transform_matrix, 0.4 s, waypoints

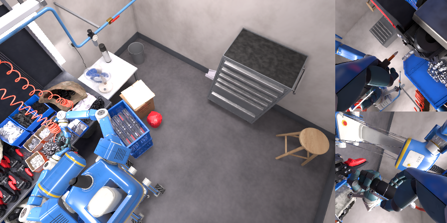R 520 -16 205, -5 93 -36, -100 -4 3, 44, tips 15 17 124, 21 75 125, 4 75 125. L 562 -51 132, 75 -66 -2, 66 75 0, 0, tips 35 -64 103, 20 -37 68, 5 -34 70. Base. Camera -360 -236 1559, 25 -33 -91, -81 -59 -1
right matrix: -0.015 -0.999 -0.048 0.520 -0.358 -0.039 0.933 -0.016 -0.933 0.031 -0.357 0.205; gripper: 0.044; thumb: 0.015 0.017 0.124; index: 0.021 0.075 0.125; middle: 0.004 0.075 0.125
left matrix: -0.013 0.660 0.751 0.562 0.011 0.751 -0.660 -0.051 -1.000 0.000 -0.017 0.132; gripper: 0.000; thumb: 0.035 -0.064 0.103; index: 0.020 -0.037 0.068; middle: 0.005 -0.034 0.070
base: 0.000 0.000 0.000

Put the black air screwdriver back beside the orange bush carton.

right matrix: -0.015 -0.999 -0.047 0.519 -0.357 -0.039 0.933 -0.015 -0.934 0.031 -0.356 0.205; gripper: 0.041; middle: 0.004 0.072 0.125
left matrix: -0.017 0.661 0.750 0.561 0.017 0.751 -0.661 -0.051 -1.000 0.002 -0.024 0.133; thumb: 0.035 -0.066 0.102; index: 0.021 -0.046 0.059; middle: 0.005 -0.043 0.055
